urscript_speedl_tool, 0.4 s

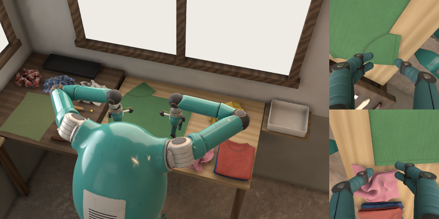R 23 1543 1208, 0 100 1, 29 -1 96, 43, tips 0 -31 146, 12 30 146, -12 30 146. L -266 1549 1240, -1 100 0, 25 0 -97, 43, tips 0 31 146, 12 -30 146, -12 -30 146. Base. Camera 2407, -2 75 66, 100 2 0

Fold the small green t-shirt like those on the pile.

speedl(in_tool([0.000, 0.000, 0.000, 0.00, 0.00, 0.00]), a=5) # right
rq_move(166) # right
set_thumb([0.000, 0.000, 0.000]) # right
set_index([0.000, 0.000, 0.000]) # right
set_middle([0.000, 0.000, 0.000]) # right
speedl(in_tool([0.000, 0.000, 0.000, 0.00, 0.00, 0.00]), a=5) # left
rq_move(167) # left
set_thumb([0.000, 0.000, 0.000]) # left
set_index([0.000, 0.000, 0.000]) # left
set_middle([0.000, 0.000, 0.000]) # left
set_base([0.005, 0.011, 0.005])
